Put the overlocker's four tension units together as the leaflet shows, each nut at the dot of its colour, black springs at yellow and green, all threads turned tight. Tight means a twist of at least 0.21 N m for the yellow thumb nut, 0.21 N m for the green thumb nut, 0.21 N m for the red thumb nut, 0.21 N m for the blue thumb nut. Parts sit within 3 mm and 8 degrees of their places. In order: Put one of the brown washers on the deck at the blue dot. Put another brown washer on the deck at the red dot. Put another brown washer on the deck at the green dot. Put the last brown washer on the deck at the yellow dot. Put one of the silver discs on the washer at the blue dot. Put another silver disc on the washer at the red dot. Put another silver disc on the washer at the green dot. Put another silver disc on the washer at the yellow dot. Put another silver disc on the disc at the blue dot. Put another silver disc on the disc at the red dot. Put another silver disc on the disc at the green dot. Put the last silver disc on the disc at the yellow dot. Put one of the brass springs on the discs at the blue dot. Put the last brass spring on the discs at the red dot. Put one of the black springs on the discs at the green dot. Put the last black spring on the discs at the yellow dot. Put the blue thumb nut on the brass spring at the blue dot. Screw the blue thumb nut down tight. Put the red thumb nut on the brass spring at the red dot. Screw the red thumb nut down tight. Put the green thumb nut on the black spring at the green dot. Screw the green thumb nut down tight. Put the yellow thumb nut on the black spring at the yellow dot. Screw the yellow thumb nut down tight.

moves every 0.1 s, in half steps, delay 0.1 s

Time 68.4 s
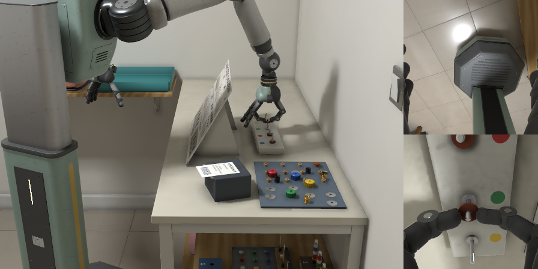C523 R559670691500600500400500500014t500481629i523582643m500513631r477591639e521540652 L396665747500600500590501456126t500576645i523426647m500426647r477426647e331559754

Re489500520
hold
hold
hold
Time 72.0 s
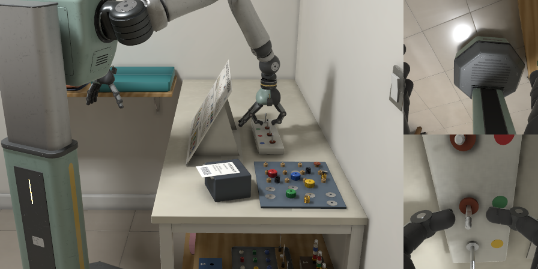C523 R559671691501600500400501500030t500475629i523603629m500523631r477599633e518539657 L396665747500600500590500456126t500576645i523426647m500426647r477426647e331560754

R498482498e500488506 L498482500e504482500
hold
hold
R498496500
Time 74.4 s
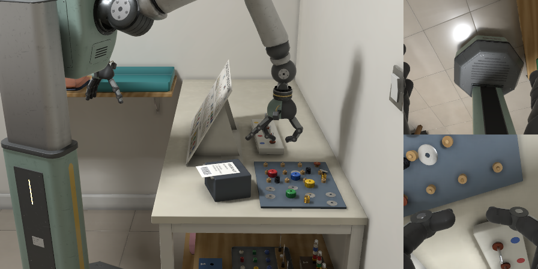C523 R560661619500600500405500530030t500475629i523603629m500523631r477598633e523523599 L396661747500600500590500456126t500576645i523426647m500426647r477426647e331555754

R500500442498504500500
R499498464500502500500r500504496
R497498480
Rr500506494
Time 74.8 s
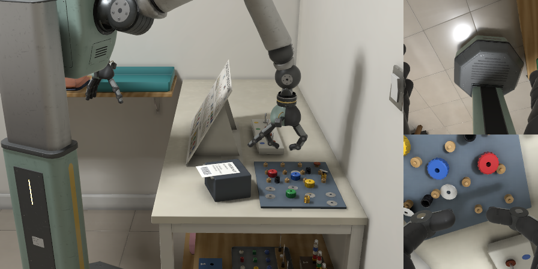C523 R560661605500600500406500534030t500475629i523603629m500523631r477598633e522521595 L396661747500600500590500456126t500576645i523426647m500426647r477426647e331555754

hold
hold
Rr500504496
Re497508478
Re494514460
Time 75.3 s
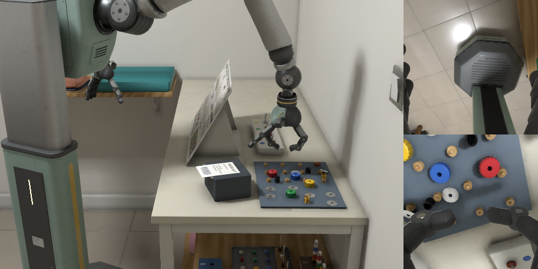C523 R561661605500600500406500534030t500475629i523603629m500523631r477599632e522521595 L396661747500600500590500456126t500576645i523426647m500426647r477426647e331555754

R498496498e494518458
Re494520460
Rr500504496e494522462
Re495524464
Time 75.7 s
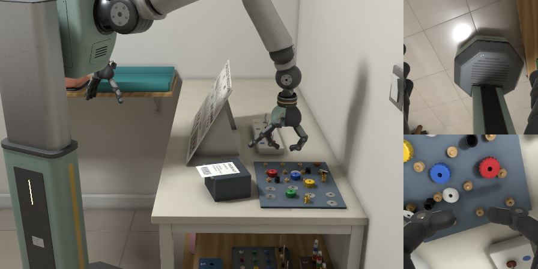C523 R560661604500600500406500534030t500475629i523603629m500523631r477598633e520525586 L396661747500600500590500456126t500576645i523426647m500426647r477426647e331555754

R498498498e495524466
Re495526466
R498498498500502498500r500504496e495526470
Re495528472
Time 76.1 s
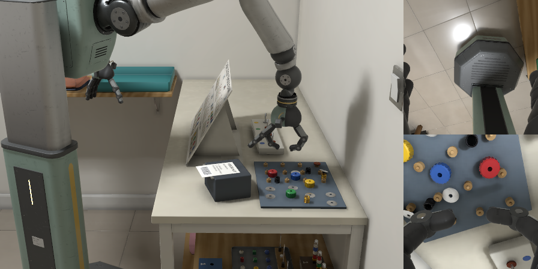C523 R560661605500600500406500534030t500475629i523603629m500523631r477598633e519529578 L396661747500600500590500456126t500576645i523426647m500426647r477426647e331555754

Re495528474
R498496498e495526476
Rr500506494e495524480
R498498498e495526480
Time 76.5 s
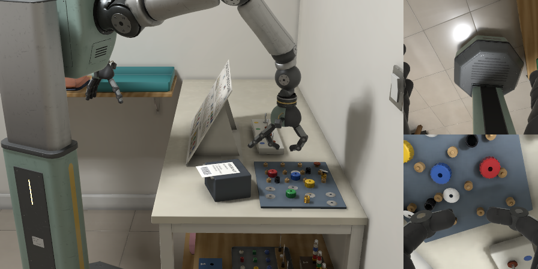C523 R560661605500600500406500534030t500475629i523603629m500523631r477598633e517534572 L396661747500600500590500456126t500576645i523426647m500426647r477426647e331555754

Rr500504496e497528484
Rr500504496e495526482
R496498498e495530482
Rr500504496e495528484
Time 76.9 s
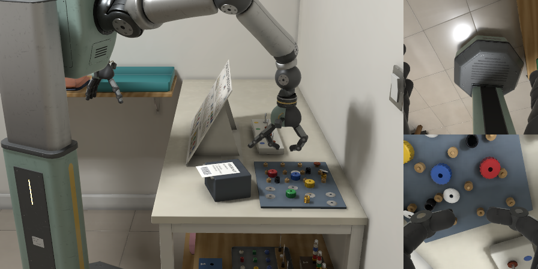C523 R560661605500600500406500534030t500475629i523603629m500523631r477598633e516539568 L396661747500600500590500456126t500576645i523426647m500426647r477426647e331555754

R498498498e495526486
Re498528490
Re498528490
R496500500r500504496e496526488
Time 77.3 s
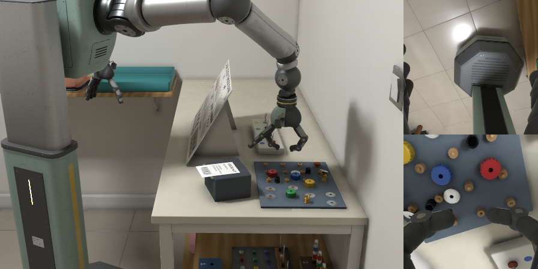C523 R561661605501600500406501534030t500475629i523603629m500523631r477598633e514545564 L396661747500600500590500456126t500576645i523426647m500426647r477426647e331555754

R496500498e498524494
Re496526490
Re496528490
Rr500504496e496530492
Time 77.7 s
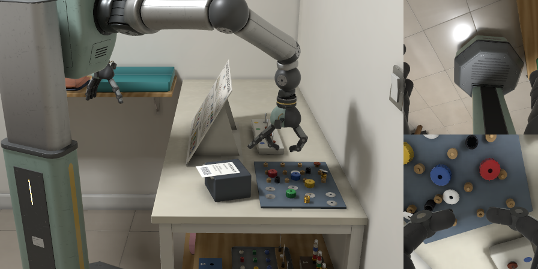C523 R560661605501600500406501534030t500475629i523603629m500523631r477598633e513550561 L396661747500600500590500456126t500576645i523426647m500426647r477426647e331555754

R496500498e496530492
Re496530494
Re496528496
R496498500500500502500r500504496e496530498
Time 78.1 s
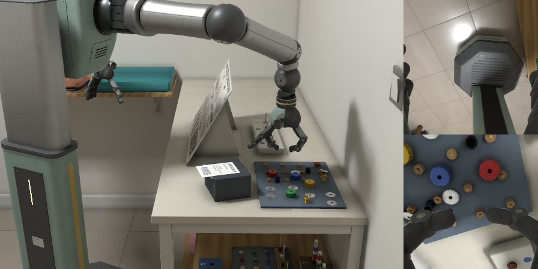C523 R560661605501600500406501534030t500475629i523603629m500523631r477598633e511556559 L396661747500600500590500456126t500576645i523426647m500426647r477426647e331555754

Re498524500
hold
hold
hold
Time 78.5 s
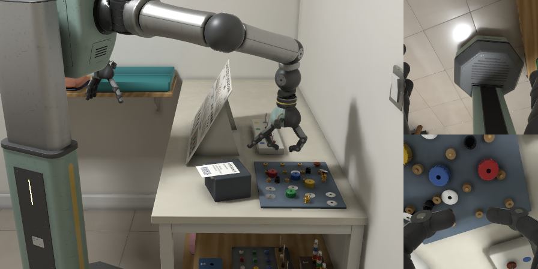C523 R560661605500600500406500534030t500475629i523603629m500523631r477597634e510561558 L396661747500600500590500456126t500576645i523426647m500426647r477426647e331555754

Rr500504496
R498498500
R502498500
R508500504502502498500
R518502511502506498500r500504497
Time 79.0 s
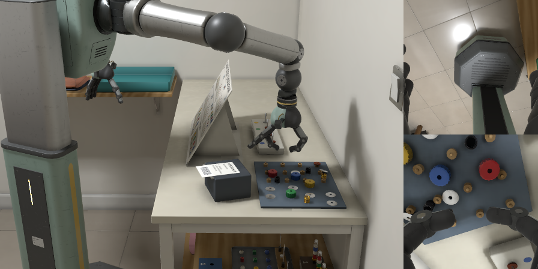C523 R561661605500600500406500534030t500475629i523603629m500523631r477597634e511561559 L396661747500600500590500456126t500576645i523426647m500426647r477426647e331555754

R535506519500510500500
R553510526500516500500
R569516531500526500500r500504496
R578518535500530500500
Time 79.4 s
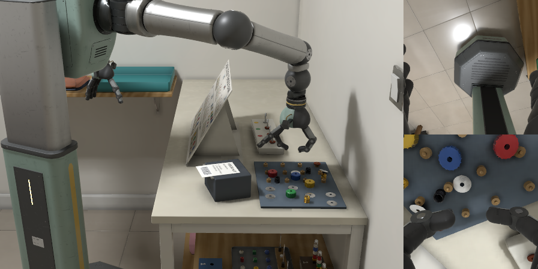C523 R571664609500600500410500544030t500475629i523603629m500523631r477599632e516560566 L396661747500600500590500456126t500576645i523426647m500426647r477426647e331555754

R582518537500530498500r500504497
R574522535500524498500
R553528526500514498500
R535530515500506498500r500501499
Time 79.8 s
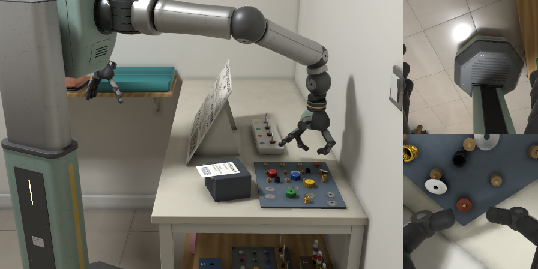C523 R587669618500600500420500560030t500475629i523603629m500523631r477602630e527561586 L396661747500600500590501456126t500576645i523426647m500426647r477426647e331555754

R514526505
R502516500
R496506496
hold
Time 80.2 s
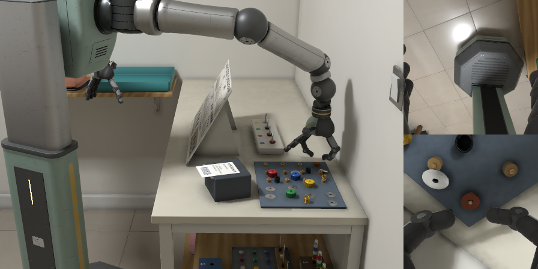C523 R591674619501600500421500562030t500475629i523603629m500523631r477602629e529563595 L396661747500600500590500456126t500576645i523426647m500426647r477426647e331555754

hold
hold
R498500502
R496504502
R496512500
